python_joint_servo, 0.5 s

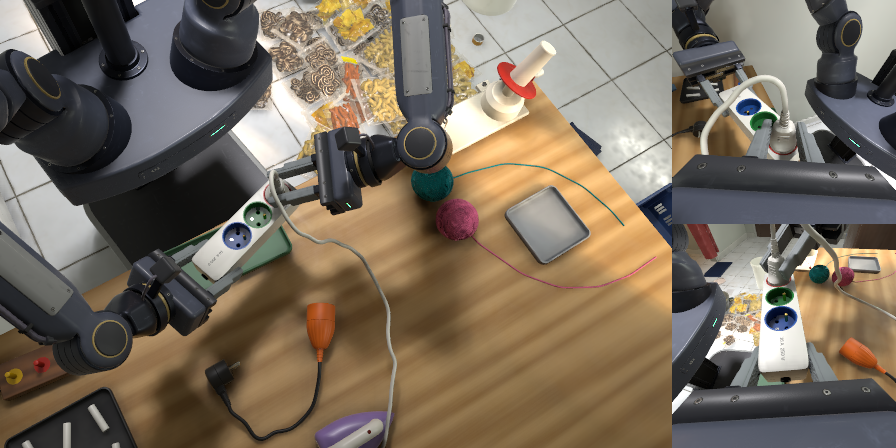R joints 14 30 7 99 33 69 58, 440 -110 148, -14 82 -56, 99 17 0, 54. L joints 18 45 38 86 16 80 -110, 417 20 194, -50 -74 -45, -82 57 -4, 32. Torso joints 454. Camera 705 -193 960, -23 29 -93, 65 76 8
right.servo_j([0.241, 0.532, 0.123, 1.722, 0.568, 1.199, 1.004])
right.gripper.move(0.054)
left.servo_j([0.323, 0.788, 0.660, 1.504, 0.277, 1.395, -1.923])
left.gripper.move(0.032)
torso.move(0.454)

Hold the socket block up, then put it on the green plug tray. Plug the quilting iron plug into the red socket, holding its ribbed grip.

right.servo_j([0.234, 0.526, 0.119, 1.726, 0.558, 1.189, 1.013])
right.gripper.move(0.044)
left.servo_j([0.318, 0.788, 0.658, 1.504, 0.273, 1.393, -1.920])
left.gripper.move(0.054)
